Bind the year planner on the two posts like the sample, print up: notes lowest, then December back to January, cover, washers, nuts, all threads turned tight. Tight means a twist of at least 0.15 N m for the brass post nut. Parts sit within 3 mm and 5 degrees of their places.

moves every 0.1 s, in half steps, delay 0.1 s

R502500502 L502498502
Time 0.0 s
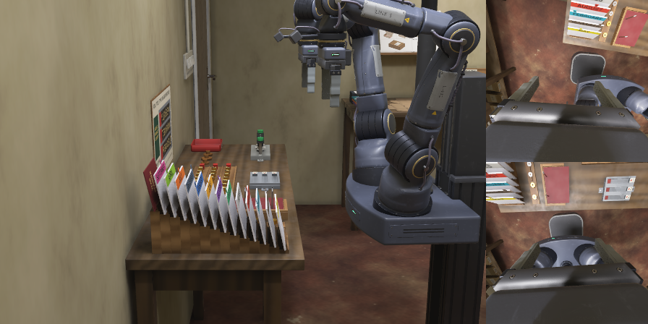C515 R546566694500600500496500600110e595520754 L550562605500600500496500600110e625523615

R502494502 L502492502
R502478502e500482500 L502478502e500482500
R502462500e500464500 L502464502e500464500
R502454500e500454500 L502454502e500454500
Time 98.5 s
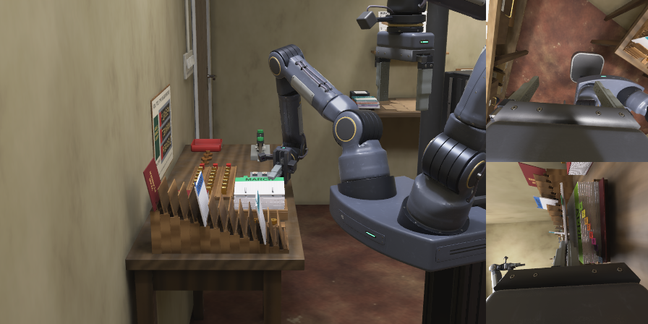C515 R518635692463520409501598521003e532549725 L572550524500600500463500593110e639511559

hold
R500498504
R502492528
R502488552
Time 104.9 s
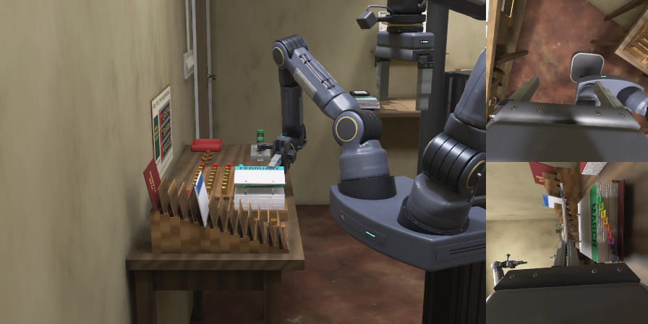C515 R518627692464520409500598521003e534541720 L572550524500600500463500593110e639511559

hold
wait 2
R502500500500500500500
hold
R502502500
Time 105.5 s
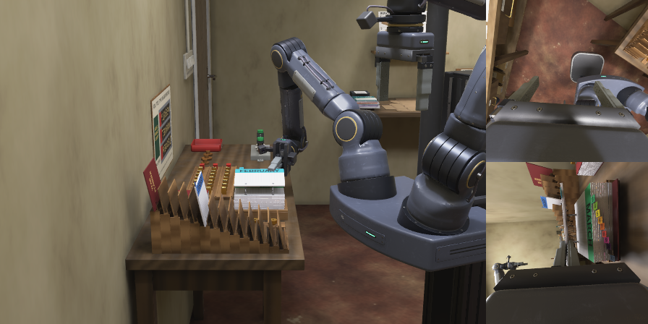C515 R518628692464519409501598521003e533543721 L572550524500600500463500593110e639511559

R502506498
R502512498
R500516500
R500518500
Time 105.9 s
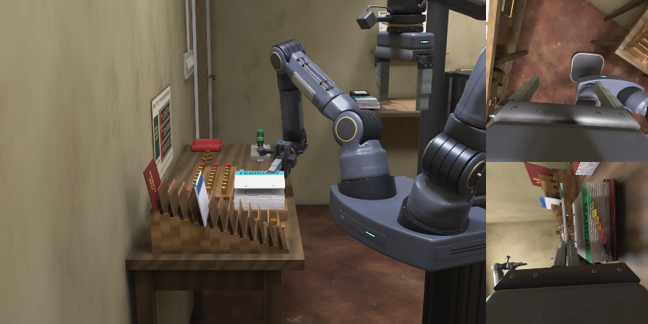C515 R518630692464519409500598520003e533544722 L572550524500600500463500593110e639511559

R502518500
R502510498
hold
R502498500502500498500
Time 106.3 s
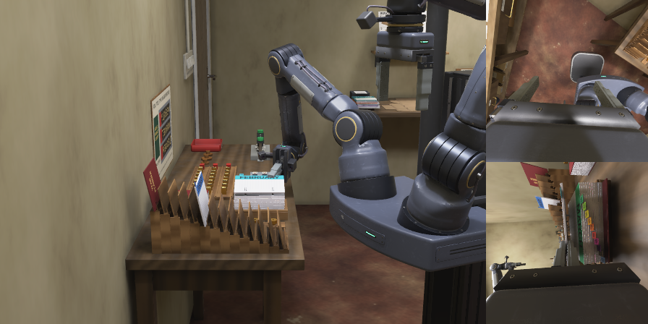C515 R518634692464519409500598521003e531548723 L572550524500600500463500593110e639511559

R502498500
R502498500500500500500
R502500500
R502504500
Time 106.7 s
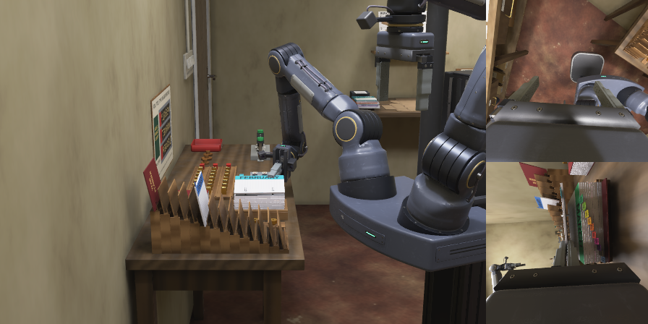C515 R518633692464520409501598521003e531547723 L572550524500600500463500593110e639511559

R502508498500500500510
R502506498
hold
hold
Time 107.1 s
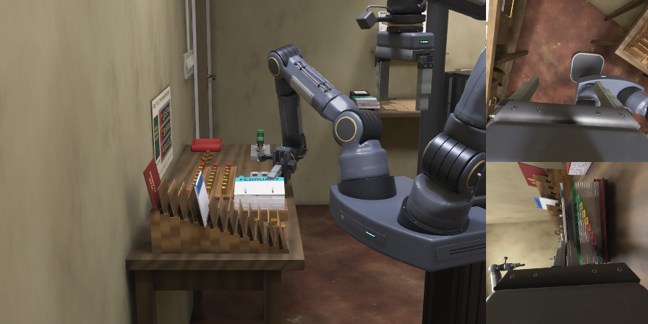C515 R518635692464520409501598521003e531548724 L572550524500600500463500593110e639511559

R502498500
hold
R502498504
R502492528
R502488552
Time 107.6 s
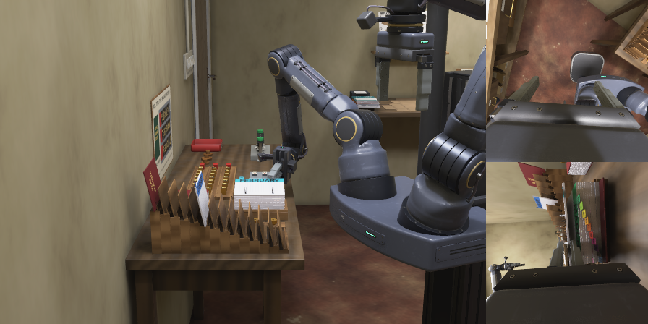C515 R518635692464520409501598521013e531548724 L572550524500600500463500593110e639511559

R501484562500498502500
R498482552502496504500
R488476519509488509500
R474470480515478515500
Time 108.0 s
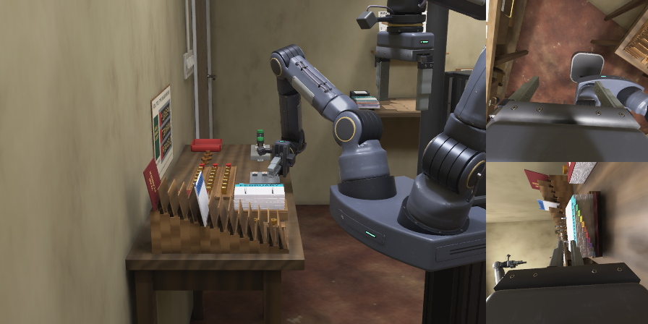C515 R518632703465520409500598522013e533548726 L572550524500600500463500593110e639511559

R461464447522468522500
R456462427526462526500
R453460422528460526500
R453462424528460526500
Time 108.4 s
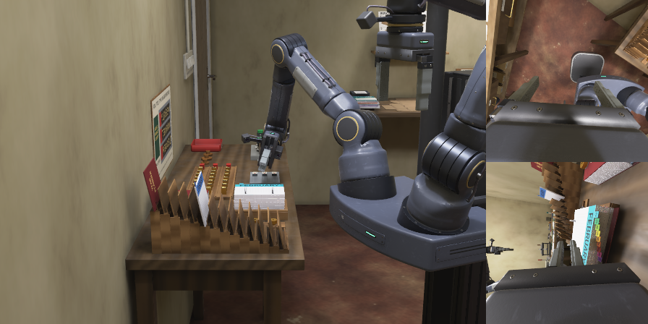C515 R510625694481530407480592534013e534537716 L572550524500600500463500593110e639511559

R454464426526460526500
R454464428526460526500
R452464426526460526500
R450468428526460528500
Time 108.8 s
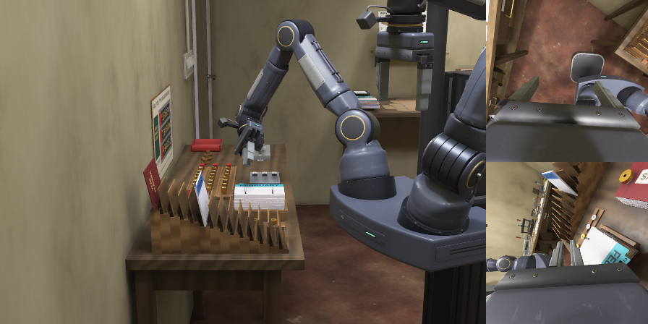C515 R500617678502547412452578541013e537526704 L572550524500600500463500593110e639511559

R452472430526462526500
R450472428528460526500
R448472428528460528500e492490456
R446472428526460528500
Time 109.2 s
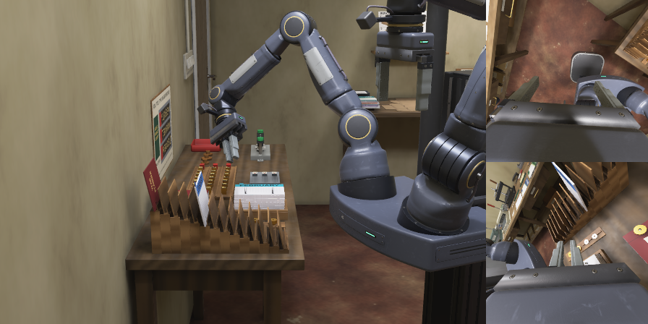C515 R489611663515566426427558536013e539522696 L572550524500600500463500593110e639511559

R448472430526462526500
R446472430526460528500
R448472432526460528500
R450478434526464524500
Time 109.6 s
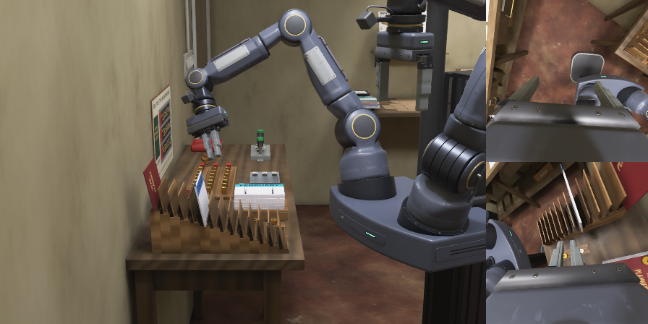C515 R477605648519582447409535520013e535521687 L572550524500600500463500593110e639511559

R463498445520472518500
R478520452513480515500
R497544464507490507500
R510556473
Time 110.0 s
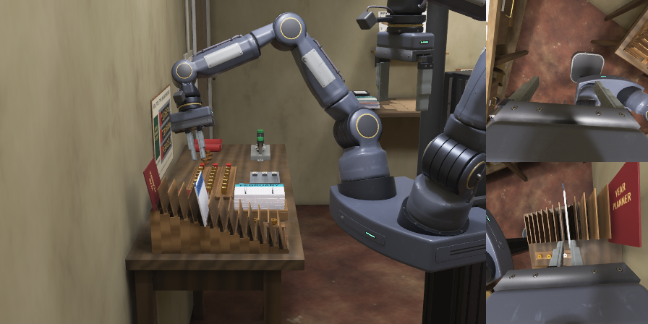C515 R468605635517592464402519503013e529524677 L572550524500600500463500593110e639511559

R512552481
R511540485
R507522493
hold
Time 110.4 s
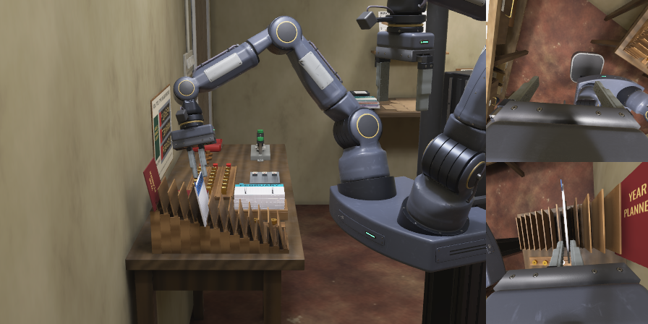C515 R470616630517592465402519502013e526526675 L572550524500600500463500593110e639511559

hold
hold
R502498502500500502487
hold
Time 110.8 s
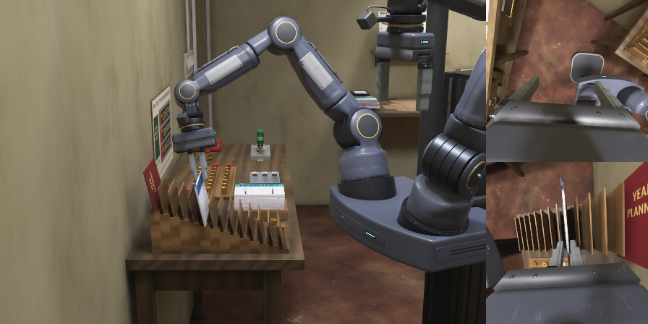C515 R470617630516592465402518502013e526526675 L572550524500600500463500593110e639511559

hold
hold
hold
hold
R499484508496500500500
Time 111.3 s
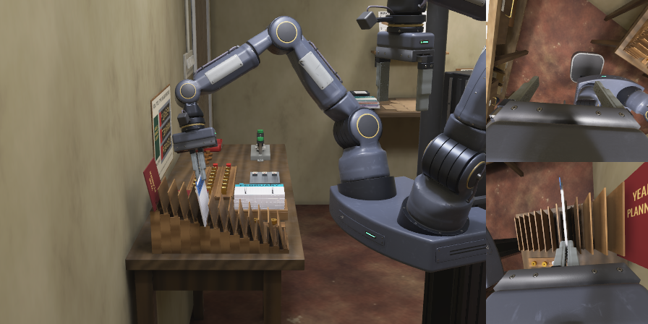C515 R470617630516592465402518502003e526526675 L572550524500600500463500593110e639511559

R494460523490502501500
R490432545478504500500
R487412565464506501500
R489402579456510500500
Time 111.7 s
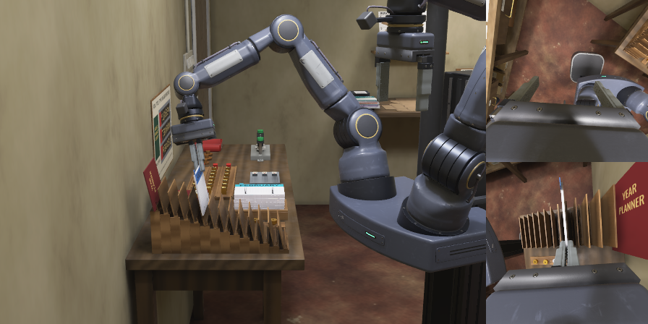C515 R469609634516589458402518502003e528524680 L572550524500600500463500593110e639511559

R493406581454512498500
R506432574459518491500
R529476560466524483500
R551510552472530472500
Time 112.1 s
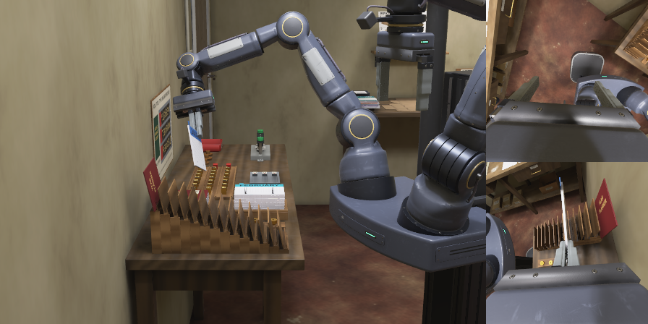C515 R467591651512571431402521506003e535523692 L572550524500600500463500593110e639511559

R560532547475532466500
R564542545479534464500
R566544545479534462500
R568544544479536462500e507502515
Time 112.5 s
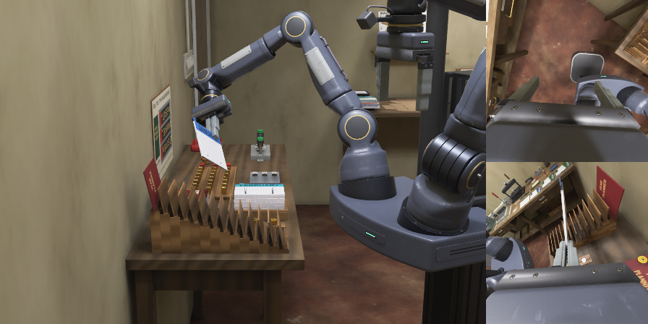C515 R479596662507554416413545522003e540523699 L572550524500600500463500593110e639511559

R566544545479536462500
R564544547479534464500
R564544547479534464500
R564544547479534464500
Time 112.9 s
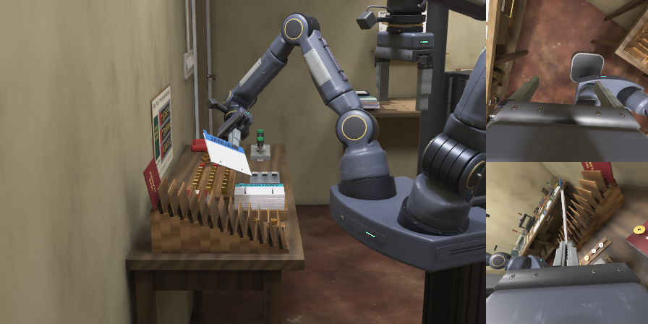C515 R492606671497539408437571532003e541524703 L572550524500600500463500593110e639511559

R562542545479534464500
R560544547479534464500
R562546549479534464500
R560544545479532466500
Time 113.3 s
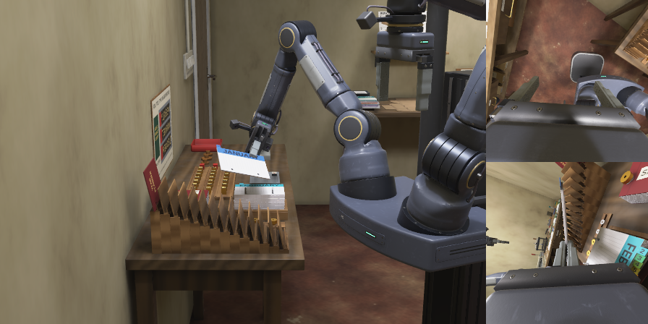C515 R505615682481527406469589532003e538530710 L572550524500600500463500593110e639511559

R556544541481530467500
R543540534486524473500
R526534520491514485500
R511524507496506494500
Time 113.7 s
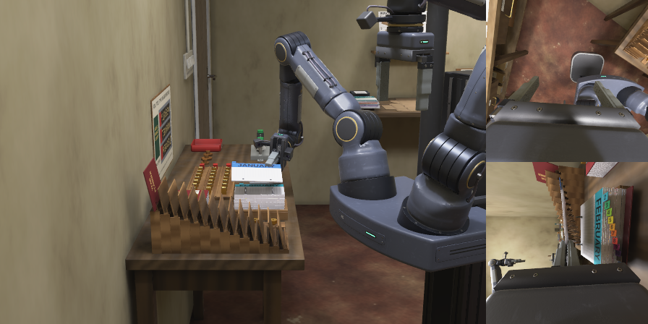C515 R517625691465520408497597523003e536539719 L572550524500600500463500593110e639511559

R504510502
hold
hold
R502498500500500500500
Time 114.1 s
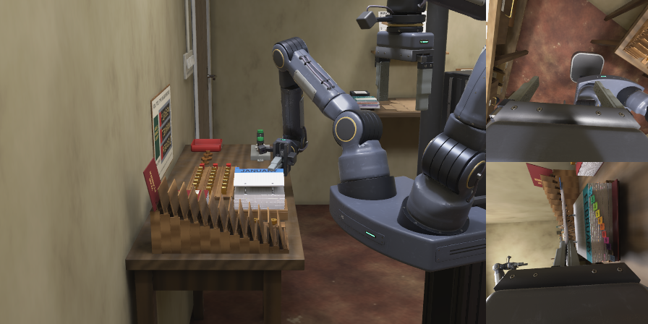C515 R518628692463519409501598521003e535542722 L572550524500600500463500593110e639511559

R502502500
R502506500
R502510498
R502514498
